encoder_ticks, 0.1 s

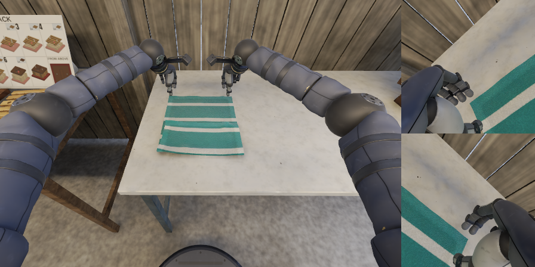R joints 84 20 -79 60 58 -65 39, 739 -113 77, 0 0 -100, 100 9 0, 39, tips 16 20 125, 24 73 125, 6 74 125, -10 40 66, -21 39 60. L joints 84 21 -80 61 59 -64 38, 739 121 77, 0 0 -100, -100 9 0, 38, tips 15 -20 124, 21 -73 125, 4 -73 125, -12 -74 122, -28 -76 109. Torso joints 557. Base. Head 0 49. Camera 127 0 485, 66 0 -75, 0 -100 0
3002,2274,1153,2736,2708,1308,2486,39,16,20,125,24,73,125,6,74,125,-10,40,66,-21,39,60,3007,2285,1142,2740,2720,1316,2483,38,15,-20,124,21,-73,125,4,-73,125,-12,-74,122,-28,-76,109,557,0,0,2048,2047,2602

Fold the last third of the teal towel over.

2999,2259,1154,2703,2714,1317,2469,39,15,19,125,23,74,125,6,74,125,-10,40,66,-21,39,59,3004,2270,1143,2707,2726,1325,2466,38,15,-19,124,21,-73,125,4,-74,125,-12,-74,122,-28,-76,109,557,-1,0,2050,2047,2602
